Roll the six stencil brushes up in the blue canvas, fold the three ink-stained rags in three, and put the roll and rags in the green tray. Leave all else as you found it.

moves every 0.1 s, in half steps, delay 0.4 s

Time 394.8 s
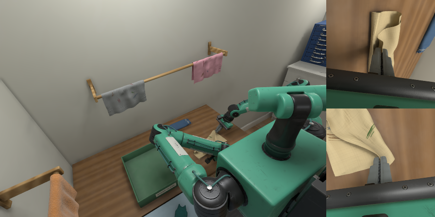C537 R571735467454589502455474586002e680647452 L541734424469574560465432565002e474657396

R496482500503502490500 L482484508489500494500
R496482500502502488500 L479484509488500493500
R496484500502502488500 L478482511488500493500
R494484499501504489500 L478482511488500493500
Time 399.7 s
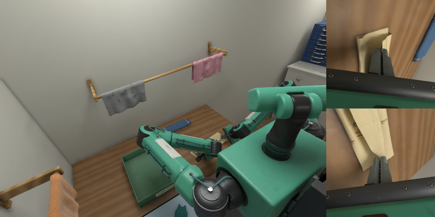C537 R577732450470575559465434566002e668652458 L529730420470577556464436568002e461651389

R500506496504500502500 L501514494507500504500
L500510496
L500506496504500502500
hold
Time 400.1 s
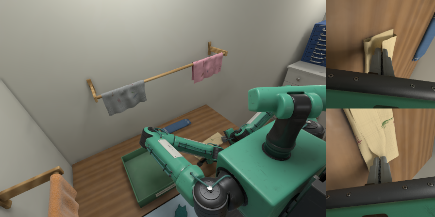C537 R577735449468572562467430564002e669658457 L530734419468573560466432565002e463655390

hold
hold
hold
hold
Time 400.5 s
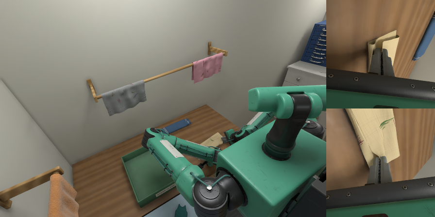C537 R577736449467571562467430563002e669659457 L530736419467571563467429562002e465658391

hold
R501498498503500499510 L499498497500500500510
R500496500503498499506 L498496499500500500506
R498494499 L500494500500500500504
R498494499500500500506 L500494500
R501492498500500500509 L499494497500500500503
R503492495498500499500 L501492494498500499500
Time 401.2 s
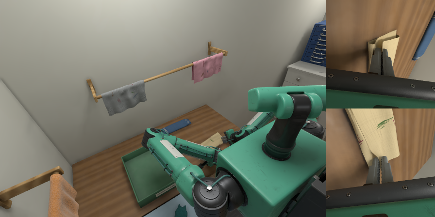C537 R577736449467571563467429562012e669660457 L530736418467571563467429563007e465658391

R503492490496500498500 L503492490496500498500
R506490485495500497500 L505492487493498496500
R508488481491500495505 L508488481491500495505
R509486480488500493500 L509486480488500493500
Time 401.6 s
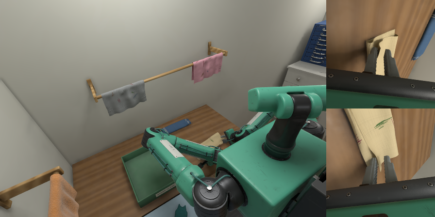C537 R577735450467570563467429562014e670659457 L530735419467571562467429563014e465657391

R509484480484500491504 L509484480486500492504
R507480483484500491500 L509482484484500491500
R508478489484500491503 L508480490484500491503e484480491
R508476502486500492500 L509476505486500492500e485474494
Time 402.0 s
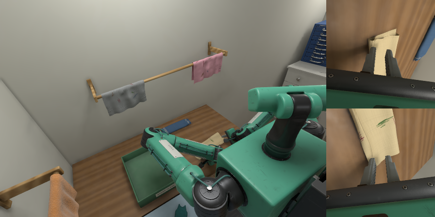C537 R579733447469574559465433565019e671657456 L532733416468575559465433566019e464656391

R508472515489500494500 L510472519489500494503e490476497
R509470525493500496500e526466489 L509470530493500496500e500478500
R510466533495500497505e528464486 L509468537495500497500e499478502
R509466534496500498500 L510468540496500498500e504478505
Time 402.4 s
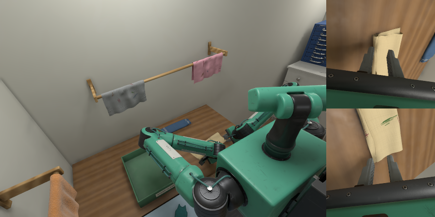C537 R581729444474583550461444573026e673652456 L534729413473583549461444573026e461653389

R508468536 L509468541500500500503
R509468541505500503500 L511468547506500501500
R512468545512500507500 L512468550511500504500
R515466547518500510500 L511466554518500510500
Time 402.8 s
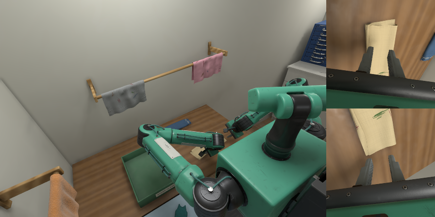C537 R583723450477587544459450576031e679644453 L536723420476587543459451577029e461648389

R514466549520500509500 L512466557521500511500
R513466551522500510500 L512466557521500511500
R512464550523500512500 L512466557522500510500e540476519
R514464549523500512500 L512466557524500511500
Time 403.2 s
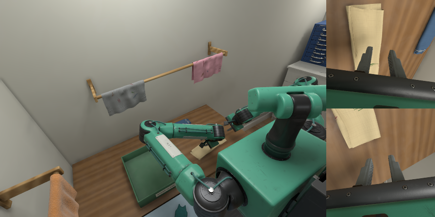C537 R585716459475585547460447575031e686641448 L538716431475585546460447575032e464643392

R514464549521500511500 L513466555523500512500
R512466545523500512500 L511466551523500512500
R509466541526500512500 L508464548524500511500
R506462540527500513500 L505462541527500513500
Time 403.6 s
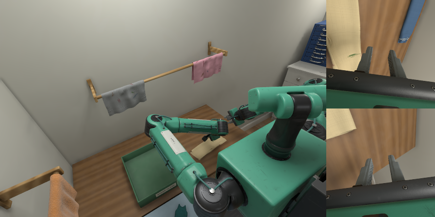C537 R589708472467572561466431563031e697643440 L542708446468573561466431564032e474637397

R501460535528500515500 L504462534528500515500
R502462533528502515500e507504492 L505464532528500515500
R503462531528502515500e504502497 L505462532529500514500
R502462530530500516500 L503462531529502514500
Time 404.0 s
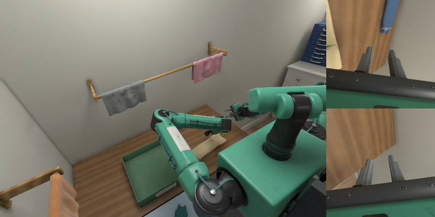C537 R591702482462559571472419552031e701644436 L544702457462560571472420553032e480635399

R502462530531500515500 L503462531530500516500
R502462530529500514500 L504462530530500516500e543484510
R503460529528500515500 L504462530528500515500
R503458529530500516500 L504462530529500514500
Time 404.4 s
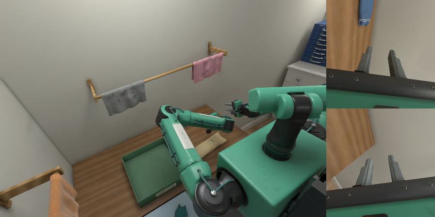C537 R592693491457535583484406531031e704646433 L545693466456535583483406531032e489631402

R503460529530500516500 L503460529529500514500
R499458527530500516500 L499458527530500516500e524508506
R496456525531500515500 L497458526530500516500e511522506
R492456523531500515500 L494458524531500515500e500528504
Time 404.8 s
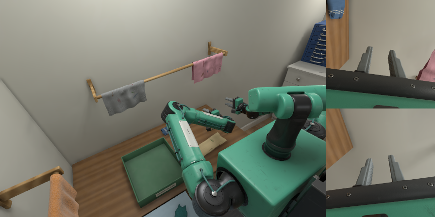C537 R593686497454513588493401512031e704647433 L546686473453514587494401512032e496628404

R490454522530500516500 L492458523531500515500e500530504
R489454521530500516500 L492458523530500516500e504528505
R490456522531500515500 L492458523532500517500e501526503
R493456521531500515500 L493456521532500517500e503528504
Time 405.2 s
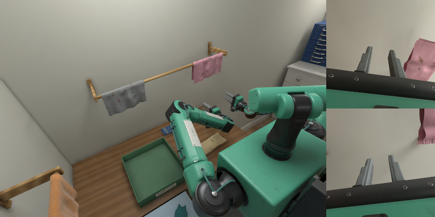C537 R592676505454484587507401486031e701649436 L546676480453485587507401487032e500631405

R491456520530502516500 L493458521530500516500e501530503
R491456520532502517500 L493458521530500516500e505528503
R491454520532500517500 L493458521531500515500e504532502
R493458517528500515500 L495460518529502514500e504530502
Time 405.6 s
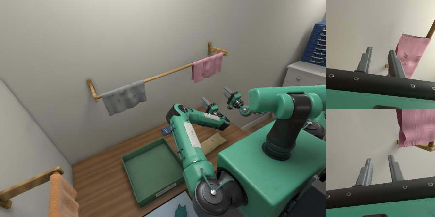C537 R590666511457459581518409464031e695651442 L544667486457459581519409464032e500637406

R494462515526500514500 L494464515526500514500e505530503
R494472511519500511500 L496472511521500511500e507526504
R495480504512500507500e486508508 L496480507514500508500e504518500
R498488499507500504500e486500508
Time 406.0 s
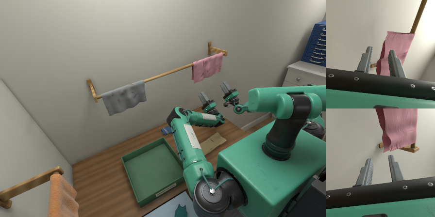C537 R589657516464436568529423444031e686653448 L543658492463437569529422444032e501643406

hold
hold
hold
R498496499 L498494499
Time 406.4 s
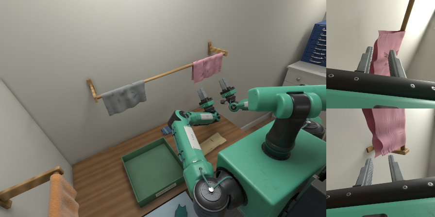C537 R587652518468426560534432435031e683654450 L543653495468426560534432435032e502646406

R496490500 L497490501e497516501
R492484498 L495486504e490516497
R489480499 L492484507e492512498
R488476500 L492482510e495508497
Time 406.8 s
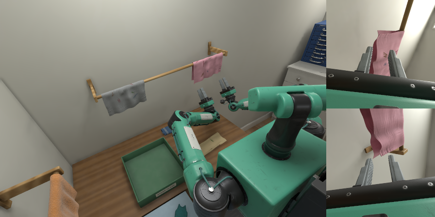C537 R588652518469425559535434434031e682653451 L543653495468426559534433435032e501646406

R490476501498500499500 L494482511502500501500e500514500
R492476502 L492482510e498512499
R493480505 L493482508e496508498
R492478507 L493480508e498506499
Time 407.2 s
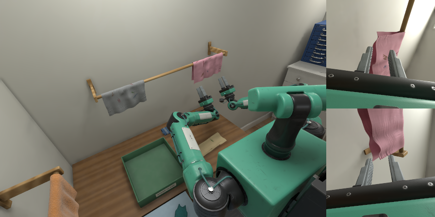C537 R586649519469425559535433434031e681652451 L541650497468426559534433435032e499648406

R491480509 L492484507e496510498
R492482510 L492484510e498516499
R493482508 L492482510e500514500
R493484508 L494484506
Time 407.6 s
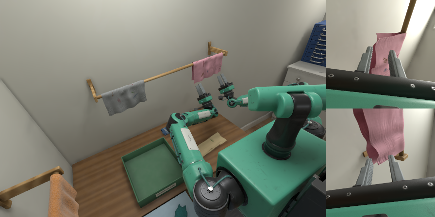C537 R584644521469426560535433435031e681651452 L540646500468426559535433434032e498649406

R493484508 L495484504
R495486504 L495488504
R497490501 L497492501
hold
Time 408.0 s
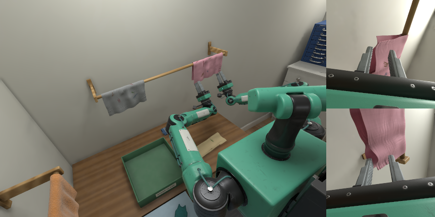C537 R583641524469426560535433435031e679650453 L539643502468426559535433434032e497651405

L497496496
hold
hold
R497498496501500498497 L499498497500500500497
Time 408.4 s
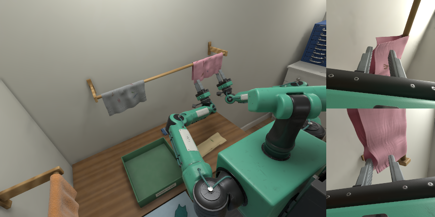C537 R582639525469426560535433435031e679650453 L538641504469426559535433434032e497650405

hold
hold
R499496497500500500493 L500498496500500500493
hold
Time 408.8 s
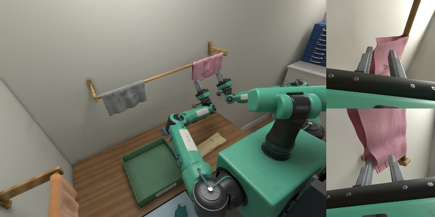C537 R582639525469426560534433435031e679650453 L538641504469426559535433434032e497650405

hold
R500498496500500500493 L497498496500500500493
hold
R499498497502500501497 L499496497500500500497
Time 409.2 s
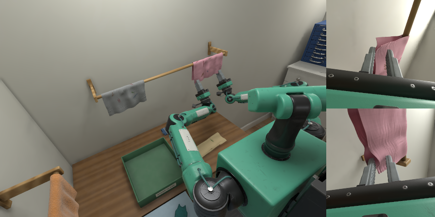C537 R582639525468426559534433434021e679649453 L538641504469426559535433434022e497650405

L500496496
R499496497500500500500
hold
hold
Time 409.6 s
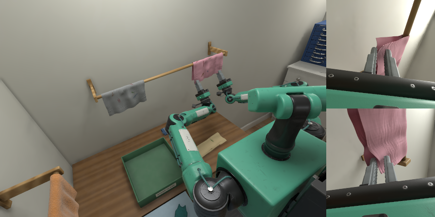C537 R582639525469426559534433434011e678650453 L538641504469426559535433434012e497650405

R498498495500500500496 L497498496502500501495
hold
R499498497 L499498497
hold
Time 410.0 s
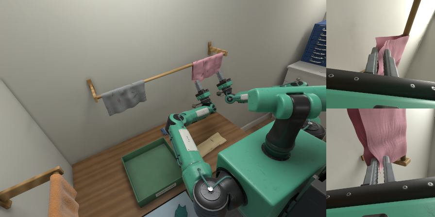C537 R582639525469426559534433434011e679650453 L538641504469426559535433434012e497650405

hold
R497496496500500500497 L500498496500500500497
hold
hold
hold
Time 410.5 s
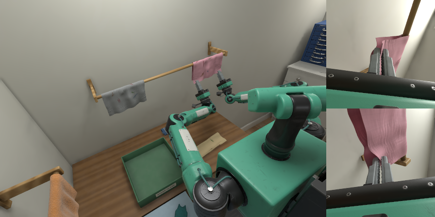C537 R582639525469426559534433434005e679650453 L538641504469425559535434434005e497650405

hold
R500498496500500500504 L497498496501500498504
hold
L499496497500500500500
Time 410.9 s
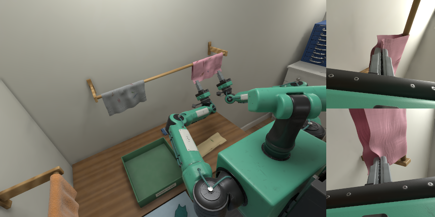C537 R582639525469426560534433434002e678650453 L538641504469425559535433434002e497650405

R499496497
hold
hold
hold
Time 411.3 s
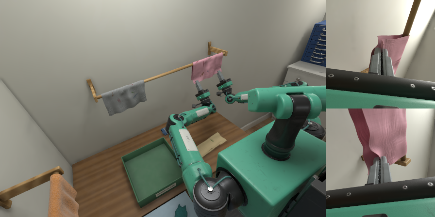C537 R582639525469426560534433435002e679650453 L538641504468425559535433434002e497650405

hold
R501496494496500498500 L500494491496500498500
R504492489491500495500 L503490486489500494500
R508488481484500491500e529480484 L508484477482500490500
R511486476478500486500 L512478470477500488500
R513484473474500486500 L514476466475500487500
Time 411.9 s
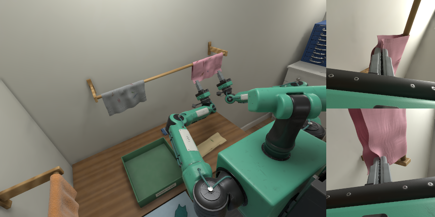C537 R582639525469426560534433435002e679650453 L538641504469425559535433434002e497650405

R515484469472500485500 L514478466474500486500
R515484467470498484500 L514478466472500485500
R515482467470498484500 L515480465470500484500
R515482465472500485500 L517480464470500484500
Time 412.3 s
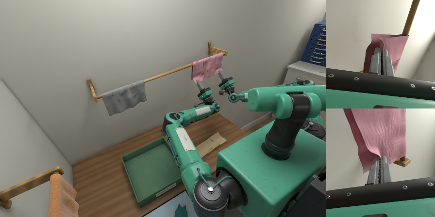C537 R584637521464438570528421445002e688645447 L540638499463438570529421445002e491645404

R516482463472500485500 L516482463472500485500
R516482463470500484500 L516482463472500485500e501478498
R517482461470500484500e530484466 L517482464472500485500e504476500
R518482462472500485500e526484469 L518482462470500484500e508484502
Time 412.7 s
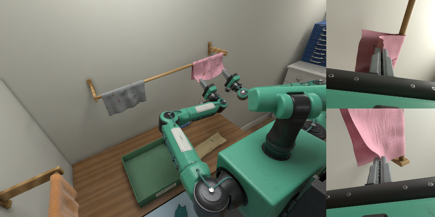C537 R587634516458457580520410462002e697642440 L543634493458457580520410462002e487642403

R518484462471500486500 L517484461470500484500
R516484463469500485500 L517484461472500485500
R516484463470498484500 L516482463472500485500
R517484461470498484500 L517482461472500485500
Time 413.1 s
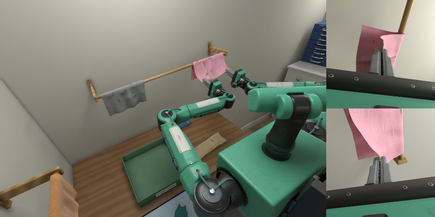C537 R591630508454482587508402483002e705639432 L548631485454481587509402483002e487638402

R518484459470500484500 L519482460472500485500
R518484459470500484500 L518482462469500485500
R517484461469500485500 L517484461469500485500e523476504
R517484461469500485500 L518484459472500485500e519454499
